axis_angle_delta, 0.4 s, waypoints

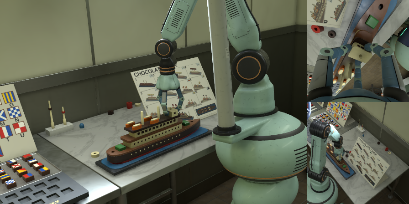R 262 148 962, 0 0 -100, -100 2 0, 38, tips 0 -26 146, 23 14 148, -24 13 148. Base. Camera -776 1048 1430, 75 -59 -30, -63 -77 -6

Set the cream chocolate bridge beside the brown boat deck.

position: 0.0 0.0 -0.1; rotation: -0.32 -0.95 0.07 0.1; gripper: 6.1; thumb: 0.0 -1.1 0.0; index: 1.1 0.6 -0.1; middle: -1.2 0.7 -0.1
